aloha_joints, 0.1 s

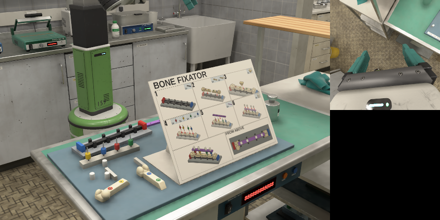R joints 66 88 -56 132 -86 90 38, 680 31 393, 44 29 -85, 49 -87 -5, 94. Torso joints 473. Base. Camera 1799 -1391 599, -62 68 -38, 74 67 0
[1.147, 1.538, -0.971, 2.302, -1.493, 1.568, 0.668, 1.00, 0.473, 0.000, 0.000, 0.000]

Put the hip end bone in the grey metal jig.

[1.147, 1.537, -0.973, 2.301, -1.494, 1.567, 0.666, 1.00, 0.473, 0.012, -0.031, 0.000]
